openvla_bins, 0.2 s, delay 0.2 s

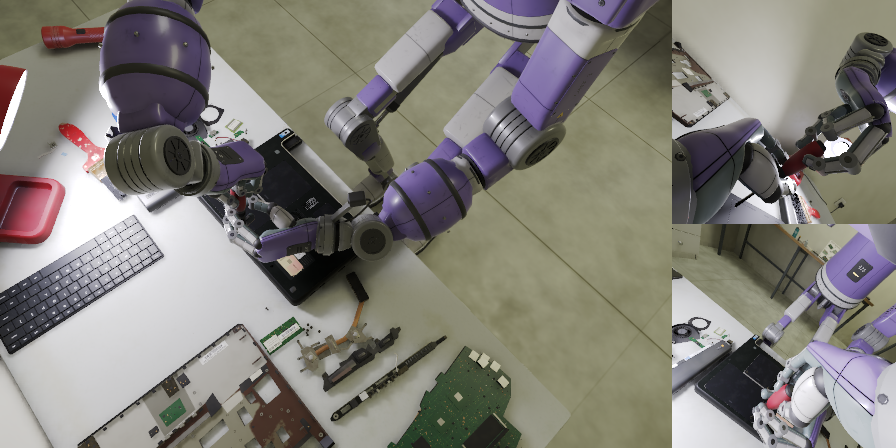R -151 -46 724, -8 48 87, 69 -60 40, 10, tips 6 36 122, 25 58 124, 6 62 124, -10 43 55. L -161 -25 766, -80 -56 24, 60 -67 45, 10, tips 15 -30 124, 21 -55 126, 4 -54 125, -10 -35 99. Base. Camera 788, 8 -45 -89

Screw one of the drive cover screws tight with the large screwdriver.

127 128 128 124 142 151 0 129 127 129 128 128 128 128 128 128 128 128 128 128 128 128 128 128 128 25 128 128 128 128 128 128 128 128 128 128 128 129 128 128 128
